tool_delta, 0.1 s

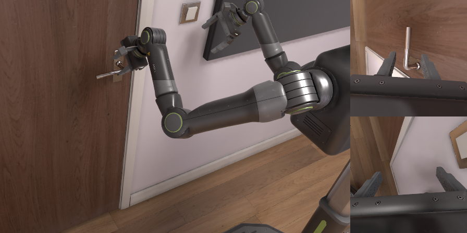R 253 769 1356, -61 79 8, -32 -34 88, 110. L -78 822 1177, -51 79 33, -44 -57 69, 50. Camera 1909, 10 66 75, 99 -15 0

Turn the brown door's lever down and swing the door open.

R500500500500500500500 L505499526
